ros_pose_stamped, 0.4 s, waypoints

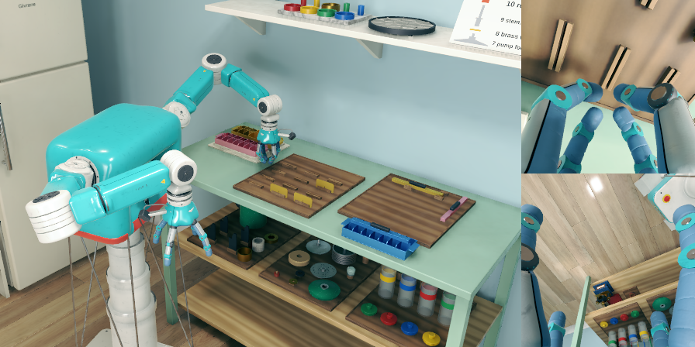R 391 -315 206, 0 0 -100, 0 100 0, 126, tips 0 -73 123, 72 0 123, 0 72 123, -72 0 123. L 327 480 90, 0 0 -100, 77 -64 0, 18, tips 0 16 123, 16 0 123, 0 -16 123, -16 0 123. Base. Camera 989 -1382 1006, -31 84 -44, 93 36 2
right_pose: {position: {x: 0.3906, y: -0.3146, z: 0.2059}, orientation: {x: -0.001, y: 1.000, z: 0.000, w: 0.000}}
right_gripper: {position: 0.1261}
right_thumb: {thumb_x: 0.0000, thumb_y: -0.0726, thumb_z: 0.1232}
right_index: {index_x: 0.0724, index_y: 0.0000, index_z: 0.1233}
right_middle: {middle_x: 0.0000, middle_y: 0.0724, middle_z: 0.1233}
right_ring: {ring_x: -0.0724, ring_y: 0.0000, ring_z: 0.1233}
left_pose: {position: {x: 0.3268, y: 0.4797, z: 0.0895}, orientation: {x: 0.904, y: 0.427, z: -0.002, w: 0.002}}
left_gripper: {position: 0.0184}
left_thumb: {thumb_x: 0.0000, thumb_y: 0.0158, thumb_z: 0.1228}
left_index: {index_x: 0.0157, index_y: 0.0000, index_z: 0.1234}
left_middle: {middle_x: 0.0000, middle_y: -0.0161, middle_z: 0.1231}
left_ring: {ring_x: -0.0155, ring_y: 0.0000, ring_z: 0.1235}
base: {forward: 0.0000, left: 0.0000, turn_left: 0.000}

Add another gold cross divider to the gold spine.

right_pose: {position: {x: 0.3908, y: -0.3145, z: 0.2059}, orientation: {x: -0.001, y: 1.000, z: 0.000, w: 0.000}}
right_middle: {middle_x: 0.0000, middle_y: 0.0723, middle_z: 0.1233}
right_ring: {ring_x: -0.0723, ring_y: 0.0000, ring_z: 0.1233}
left_pose: {position: {x: 0.3831, y: 0.3886, z: 0.0822}, orientation: {x: 0.966, y: 0.258, z: -0.006, w: 0.003}}
left_gripper: {position: 0.0189}
left_thumb: {thumb_x: 0.0000, thumb_y: 0.0157, thumb_z: 0.1228}
left_index: {index_x: 0.0156, index_y: 0.0000, index_z: 0.1234}
left_middle: {middle_x: 0.0000, middle_y: -0.0167, middle_z: 0.1231}
left_ring: {ring_x: -0.0154, ring_y: 0.0000, ring_z: 0.1235}
base: {forward: -0.0001, left: 0.0000, turn_left: 0.000}
